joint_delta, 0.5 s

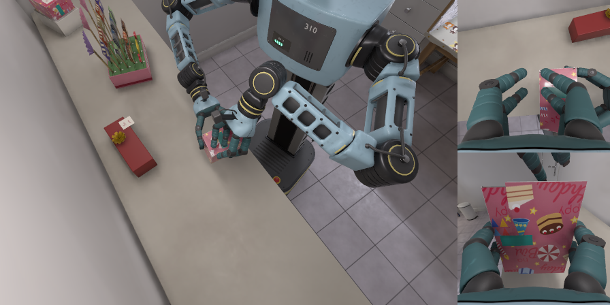R joints 31 61 -58 126 -82 15 -132, 424 -24 1004, 36 90 -25, 93 -38 -2, 112, tips 19 -63 131, 19 65 131, -19 65 131, -19 -64 131. L joints 80 33 -69 121 -122 95 -34, 481 46 1091, 54 -13 -83, -37 -93 -9, 20, tips 19 18 131, 19 -18 131, -19 -18 131, -19 21 132. Torso joints 729. Base. Camera 683 261 1680, -31 -30 -90, -67 75 -2

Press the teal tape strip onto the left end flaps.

R499500500500502499498485t500523504i500469505m500465505r500526505 L488501487504482490506500t500501500i500500500m500500500r500498500 B500500500
